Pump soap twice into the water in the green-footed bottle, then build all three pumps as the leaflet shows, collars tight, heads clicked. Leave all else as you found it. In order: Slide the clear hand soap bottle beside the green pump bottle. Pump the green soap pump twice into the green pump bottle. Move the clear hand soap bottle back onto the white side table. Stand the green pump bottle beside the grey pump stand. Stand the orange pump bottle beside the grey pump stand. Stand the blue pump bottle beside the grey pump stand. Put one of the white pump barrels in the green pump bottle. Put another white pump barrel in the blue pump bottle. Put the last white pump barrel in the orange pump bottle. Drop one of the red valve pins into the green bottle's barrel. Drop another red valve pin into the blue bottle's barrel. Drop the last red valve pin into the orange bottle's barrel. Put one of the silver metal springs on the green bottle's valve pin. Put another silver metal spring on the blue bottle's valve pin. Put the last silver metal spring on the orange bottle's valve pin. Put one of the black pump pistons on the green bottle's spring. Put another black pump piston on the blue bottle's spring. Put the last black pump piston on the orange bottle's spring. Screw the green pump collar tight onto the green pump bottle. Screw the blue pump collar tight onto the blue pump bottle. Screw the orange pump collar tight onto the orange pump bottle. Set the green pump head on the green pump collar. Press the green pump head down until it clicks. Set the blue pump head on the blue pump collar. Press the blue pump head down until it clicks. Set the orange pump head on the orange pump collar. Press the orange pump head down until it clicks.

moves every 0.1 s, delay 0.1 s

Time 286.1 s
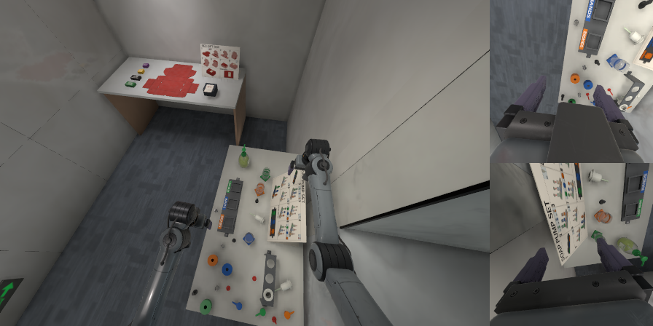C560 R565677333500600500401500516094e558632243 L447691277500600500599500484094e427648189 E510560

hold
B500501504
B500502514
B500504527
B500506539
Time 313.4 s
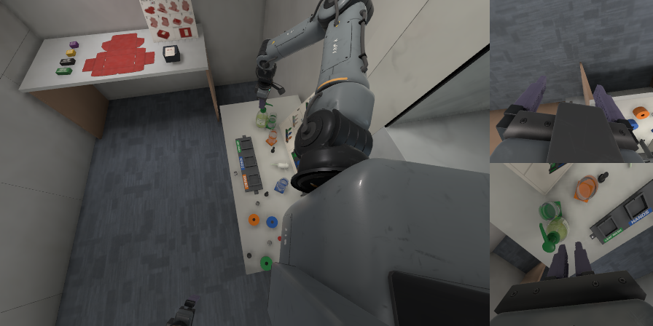C566 R524677413500600500466500406017e560555371 L451694184500600500518500598094e538652163 E420566

R503503509500500500497
R506506516
R507508521500500500497
R508508522
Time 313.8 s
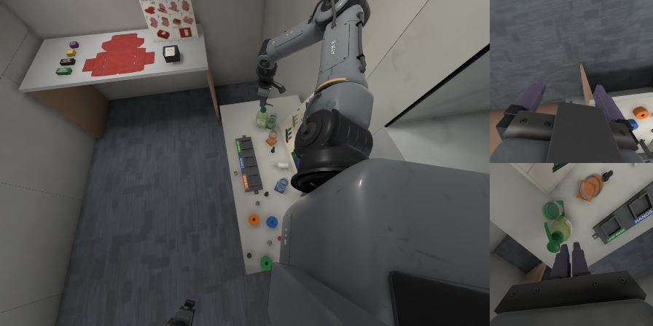C566 R525679417500600500466500406010e559557372 L451694184500600500518500598094e538652163 E420566

R506508517500500500497
R504507511
R502507505
R501508502
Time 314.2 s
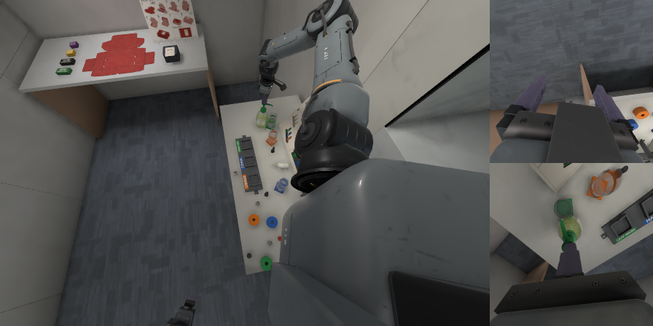C566 R528682425500600500466500406000e556563373 L451694184500600500518500598094e538652163 E420566

R500508500
R500508499
R500511498
R500512497
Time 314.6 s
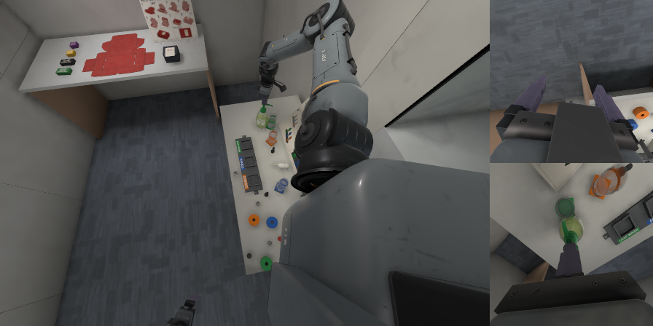C566 R528684425500600500466500406000e555565373 L451695184500600500518500598094e538652163 E420566

R500513497
R500515496
R500516495
R500517495
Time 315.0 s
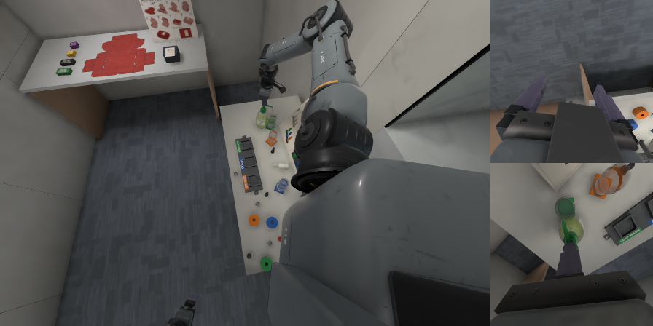C566 R528686425500600500466500406000e555566373 L451695184500600500518500598094e538652163 E420566

hold
hold
hold
hold
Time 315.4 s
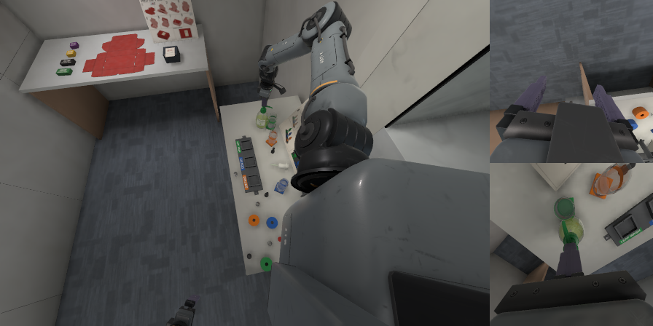C566 R528687425500600500466500406000e554567373 L451695184500600500518500598094e538652163 E420566

R500509496
R500505497
R500501498
R500498498
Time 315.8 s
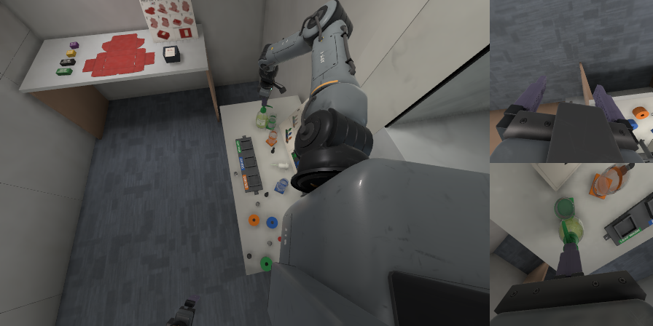C566 R528686425500600500466500406000e555566373 L451695184500600500518500598094e538652163 E420566

R500496499
R500495500
R500499500
R500503500
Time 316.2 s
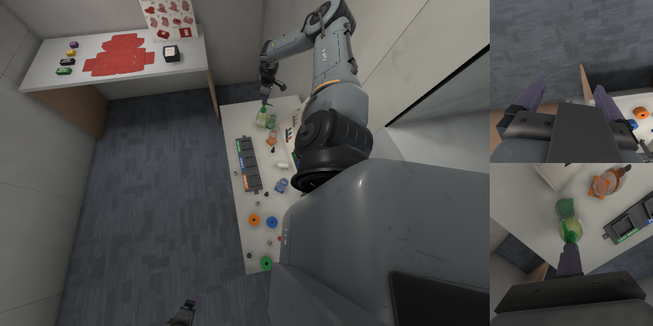C566 R528683425500600500466500406000e555564373 L451694184500600500518500598094e538652163 E420566

R500506500
R500508499
R500511498
R500512497
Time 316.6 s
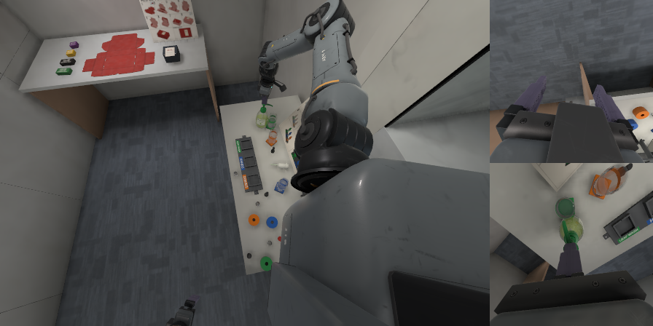C566 R528684425500600500466500406000e555565373 L451694184500600500518500598094e538652163 E420566

R500513497
R500515496
R500517495
R500517495
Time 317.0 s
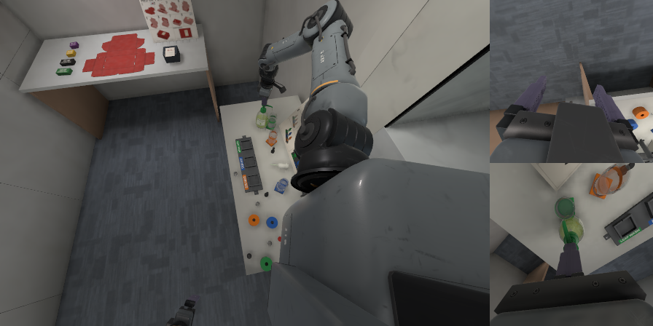C566 R528686425500600500466500406000e554566373 L451695184500600500518500598094e538652163 E420566

hold
R500514496
hold
hold
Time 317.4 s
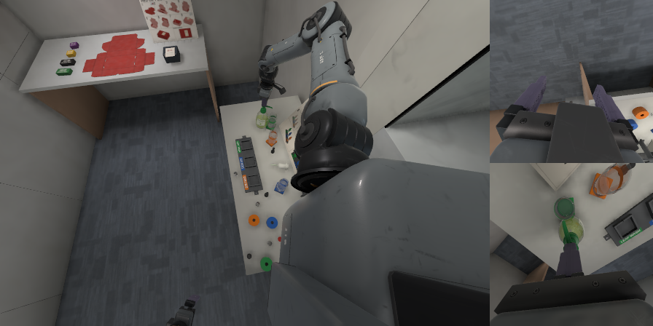C566 R528687425500600500466500406000e554567373 L451695184500600500518500598094e538652163 E420566

hold
hold
hold
hold
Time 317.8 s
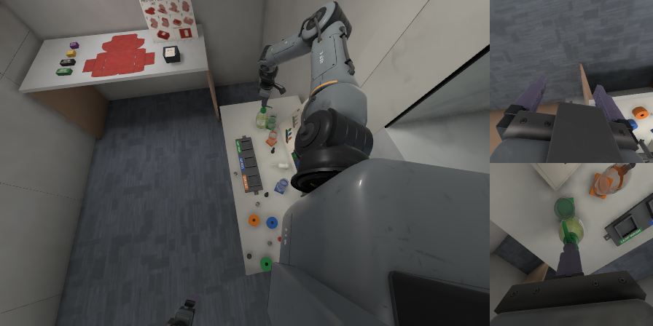C566 R528687425500600500466500406000e554567373 L451695184500600500518500598094e538652163 E420566

hold
R500505495
R500496495
R500489496
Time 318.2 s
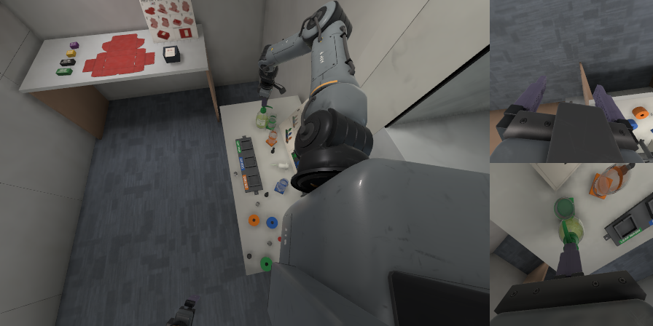C566 R528686425500600500466500406000e555566373 L451695184500600500518500598094e538652163 E420566

R500484496500500500540
R500483498500499500540
R500483502500499500540
R500489502500497500540
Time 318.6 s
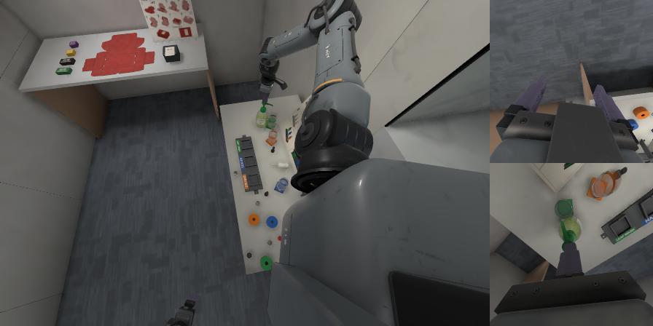C566 R528679424500600500467500406000e557560373 L451694184500600500518500598094e538652163 E420566

R500495503500494500540
R500500502500496500540
R499502501500499500529
hold
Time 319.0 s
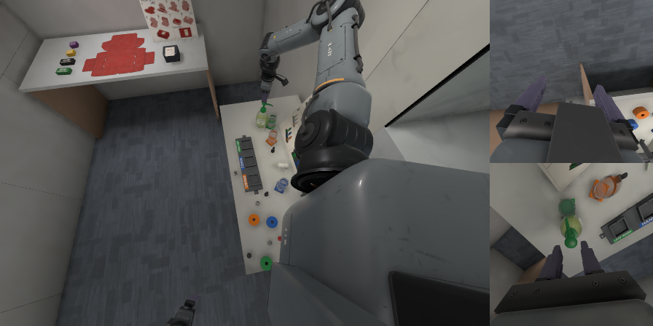C566 R528676425500600500472500404044e557559373 L451694184500600500518500598094e538652163 E420566

R500501500
hold
hold
R500511500
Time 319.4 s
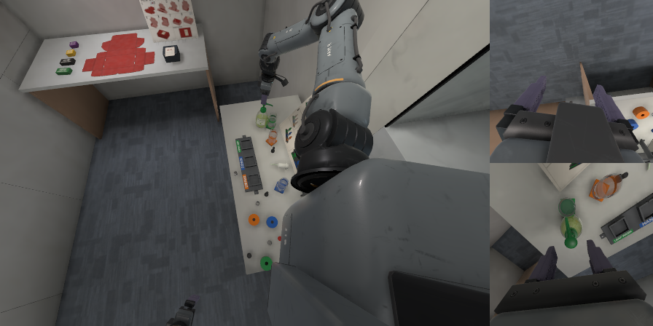C566 R528676425500600500472500404058e557559373 L451694184500600500518500598094e538652163 E420566

R500521500
R500527500
R501528500
R500527500
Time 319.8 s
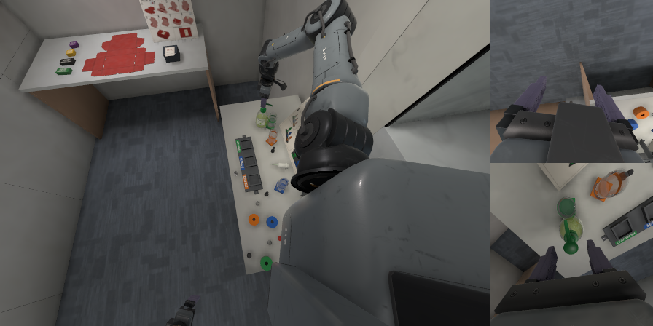C566 R528684425500600500472500404058e555565373 L451694184500600500518500598094e538652163 E420566

R500524500
R500519500
R501514500500500500496
R500512500
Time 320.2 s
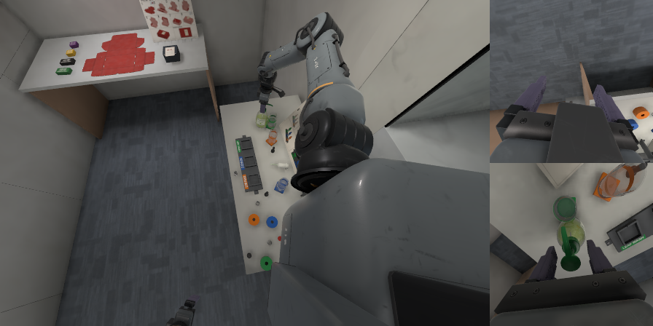C566 R528695425500600500472500404058e552573374 L451694184500600500518500598094e538652163 E420566

R499511500
R500507500
R500502500500500500496
R500500501500500500496
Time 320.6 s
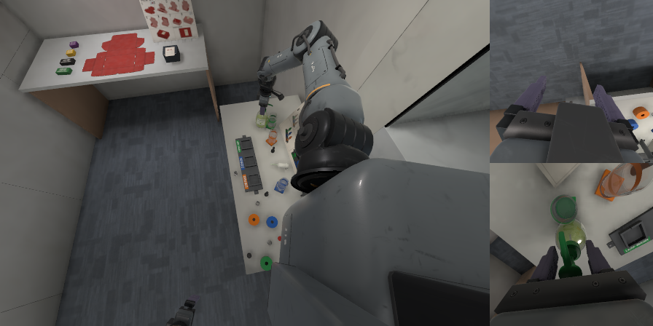C566 R528699425500600500472500404054e550577374 L451694184500600500518500598094e538652163 E420566

R500500501500500500496
R500500500500500500496
R500500499500500500496
R500500500500500500496
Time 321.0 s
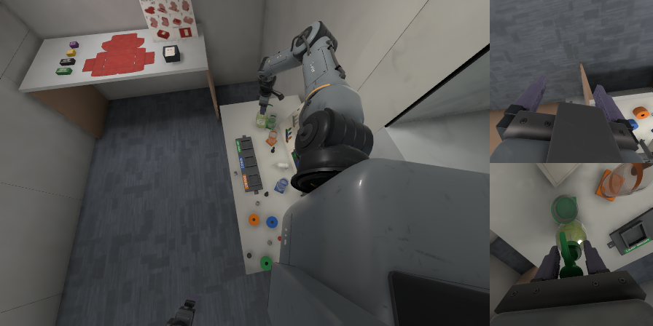C566 R528699425500600500472500404046e550577374 L451694184500600500518500598094e538652163 E420566

R500500500500500500496
R500500500500500500496
R500500500500500500496
R500500500500500500496
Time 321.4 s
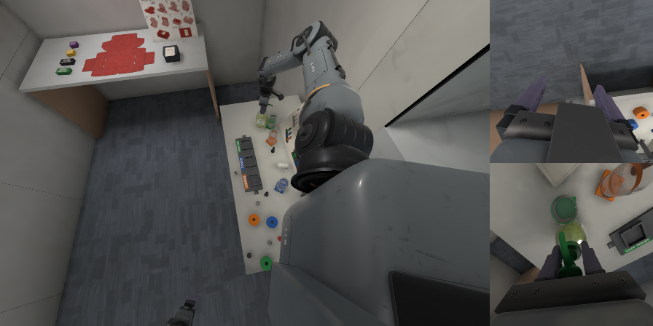C566 R528699425500600500472500404038e550577374 L451694184500600500518500598094e538652163 E420566

R500500500500500500496
hold
R500500500500500500496
hold
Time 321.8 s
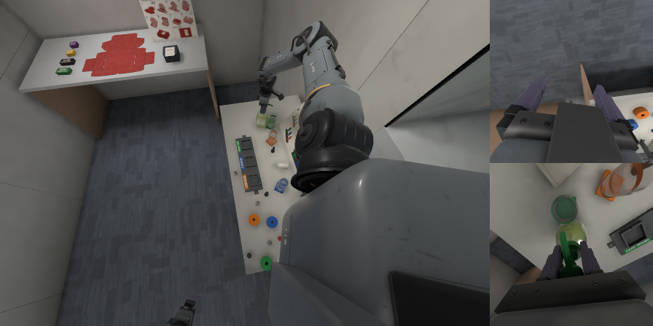C566 R528699425500600500472500404035e550577374 L451694184500600500518500598094e538652163 E420566

hold
hold
R496496501
R491493502500499500500
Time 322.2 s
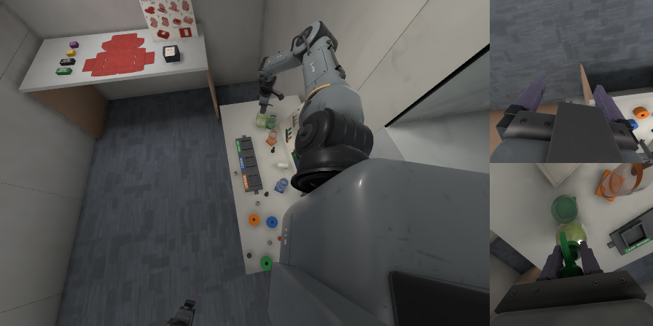C566 R528699425500600500472500404034e550577374 L451694184500600500518500598094e538652163 E420566

R487491505500496500500
R486491505500492500500
R487494504500487500500
R490498503500483500500
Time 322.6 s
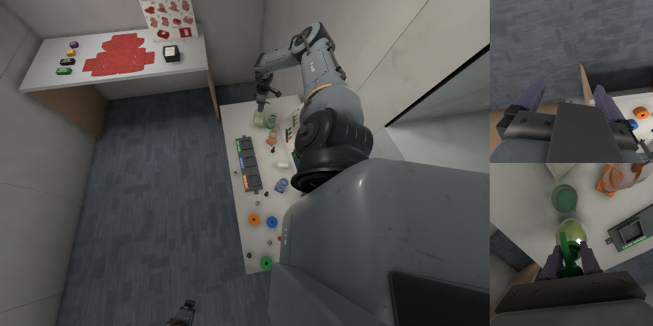C566 R524696427500600500478500402034e549578374 L451694184500600500518500598094e538652163 E420566

R492499503500482500500
R492498503500482500500
R492498503500482500500
R492499502500482500500
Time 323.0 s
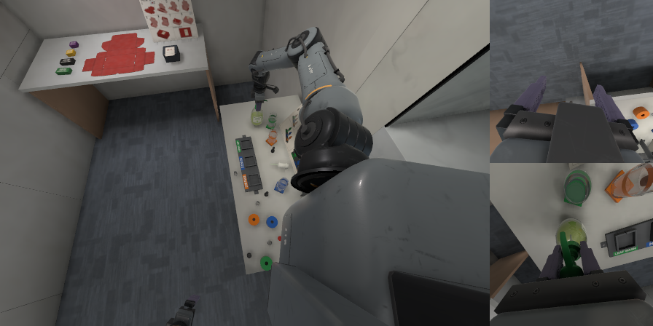C566 R520696428500600500505500400034e547581374 L451694184500600500518500598094e538652163 E420566

R493499502501482500500
R492498502500482500500
R492498503500482500500
R491498503500482500500
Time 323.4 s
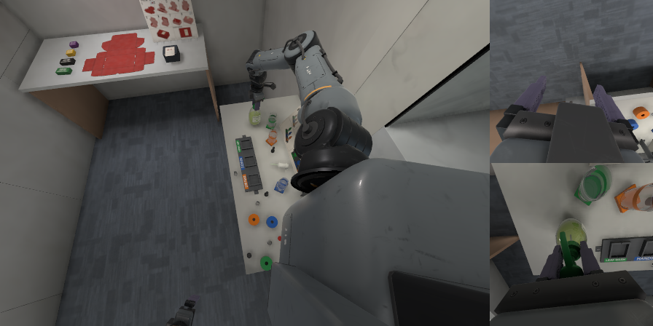C566 R516695429501600500533500406034e544583374 L451694184500600500518500598094e538652163 E420566

R492499503500481500500
R492499502500481500500
R492498503500482500500
R492499503500482500500
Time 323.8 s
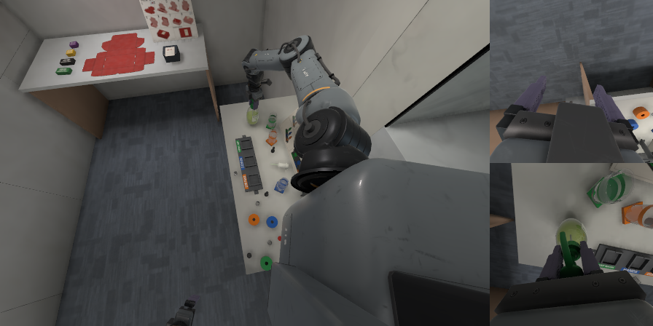C566 R512695430501600500559500419034e541585373 L451694184500600500518500598094e538652163 E420566

R492499503500482500500
R492499502500482500500
R492500502500482500500
R492500503500482500500
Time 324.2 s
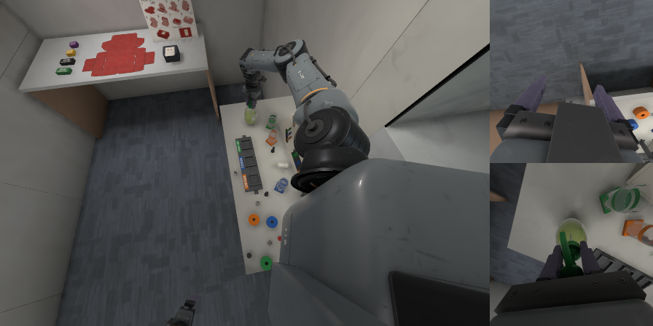C566 R509695431501600500579499438034e537587373 L451694184500600500518500598094e538652163 E420566

R491500503500482500500
R492499503500482500500
R493500502500481500500
R493500503500481500500
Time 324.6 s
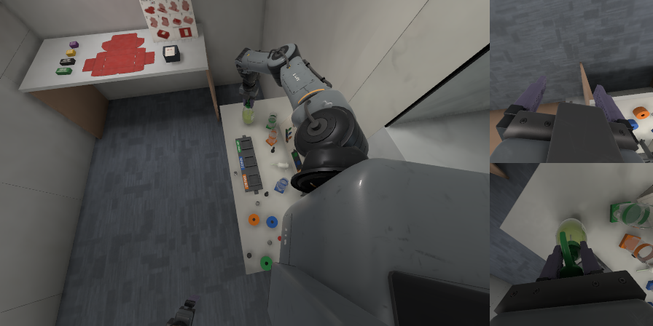C566 R505696432501600500593499463034e532590372 L451694184500600500518500598094e538652163 E420566

R491500503500482500500e488500497
R491499502500482500500
R492499502500482500500
R493500503500482500500
